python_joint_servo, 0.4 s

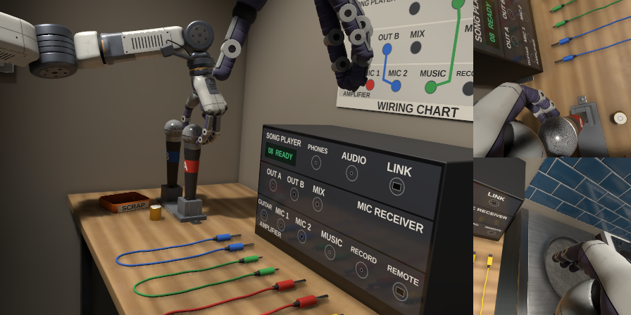R joints 90 14 -69 82 -127 93 -120, 643 -1 350, 0 0 -100, 100 0 0, 96, tips 15 -12 123, 21 106 124, 4 106 125, -13 107 122, -28 104 102. L joints 67 65 -50 61 77 -93 -50, 527 595 216, -32 34 -89, -69 56 46, 47, tips 15 -15 124, 24 -77 125, 6 -77 125, -10 -41 57, -22 -41 52. Torso joints 749. Camera 583 -385 334, 5 98 -17, 100 -4 6
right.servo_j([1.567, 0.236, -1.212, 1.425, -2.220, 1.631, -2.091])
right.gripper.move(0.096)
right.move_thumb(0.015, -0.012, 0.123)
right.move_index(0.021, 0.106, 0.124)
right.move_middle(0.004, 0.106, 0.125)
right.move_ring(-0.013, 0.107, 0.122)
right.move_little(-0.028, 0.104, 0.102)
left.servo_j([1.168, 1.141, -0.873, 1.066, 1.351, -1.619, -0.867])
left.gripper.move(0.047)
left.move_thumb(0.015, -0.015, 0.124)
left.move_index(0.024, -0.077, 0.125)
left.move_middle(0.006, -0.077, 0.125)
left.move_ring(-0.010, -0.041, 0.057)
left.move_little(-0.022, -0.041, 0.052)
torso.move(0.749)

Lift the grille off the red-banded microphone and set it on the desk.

right.servo_j([1.566, 0.238, -1.211, 1.428, -2.220, 1.631, -2.090])
left.servo_j([1.159, 1.143, -0.857, 1.075, 1.188, -1.614, 0.019])
left.gripper.move(0.031)
left.move_thumb(0.017, -0.043, 0.118)
left.move_index(0.022, -0.062, 0.123)
left.move_middle(0.006, -0.063, 0.121)
left.move_ring(-0.010, -0.043, 0.055)
left.move_little(-0.021, -0.041, 0.051)
